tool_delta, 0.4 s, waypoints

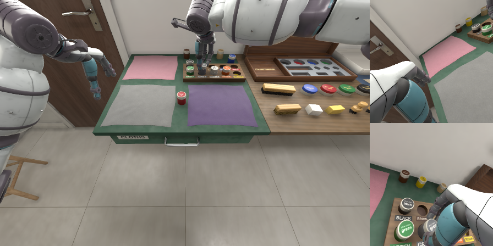R 86 345 634, 0 100 0, 46 0 89, 29, tips 21 29 153, 30 78 154, 6 79 154. L -312 322 449, 0 100 0, -2 0 -100, 119, tips 21 13 152, 30 -130 154, 6 -130 154. Base. Camera 1218, 0 79 62, 100 0 0

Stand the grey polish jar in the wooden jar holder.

R500500509500500500485t501515497i499492498m500496499 L500500500 B500500500
